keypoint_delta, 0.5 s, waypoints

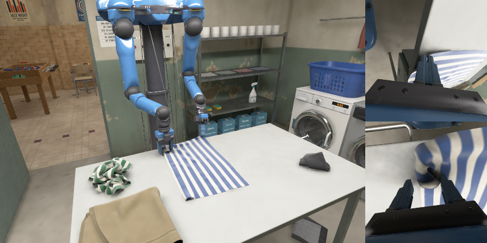R -115 610 1034, 0 100 0, 88 0 47, 58. L 107 603 1209, 4 85 -53, 44 -49 -75, 2. Base. Camera 1476, -1 39 92, 100 3 0

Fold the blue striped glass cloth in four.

R500502501509500503491500494 L500500500498502504502498497 B500500500
